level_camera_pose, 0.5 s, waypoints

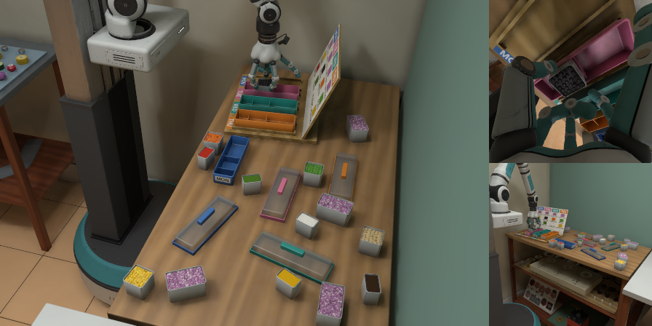R 85 873 1497, 0 100 0, -15 0 -99, 70, tips 0 -47 147, 110 -36 130, 24 33 146, -24 33 147, 20 6 93. Base. Camera 954, 1 64 77, 100 -2 0
R521718624500600500485500401070t500500500i500500500m500500500r500500500l500500500 B500500500

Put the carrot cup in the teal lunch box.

R509706602500600500483500401070i502500499
